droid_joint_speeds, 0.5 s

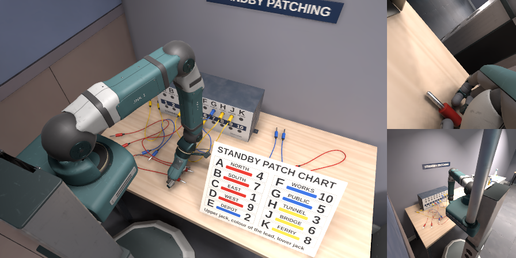R joints 21 77 103 40 164, 294 -96 -4, -1 18 -98, -99 15 4, 14, tips 17 27 106, 17 67 108, 6 44 74. Torso joints 793. Base. Camera -150 -433 963, 58 30 -76, 42 -91 -5

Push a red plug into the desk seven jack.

[0.00, -0.01, 0.01, 0.00, 0.00, 0.93, 0.002, 0.012, 0.000, 0.003, -0.014, 0.000, 0.000, 0.000, 0.000, 0.000, 0.000, 0.000, 0.000]
